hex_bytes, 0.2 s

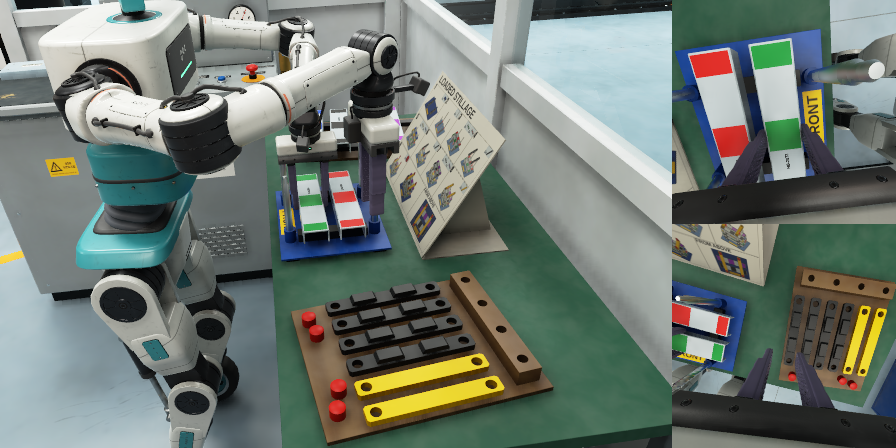R 45 500 839, 0 100 0, 25 0 -97, 38. L -85 659 1113, 0 100 6, -99 0 -14, 56. Base. Camera 1539, -2 55 84, 100 4 0

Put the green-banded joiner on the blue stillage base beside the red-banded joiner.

800800800800800800B3D8017FF80C7FE8007E6788800800800
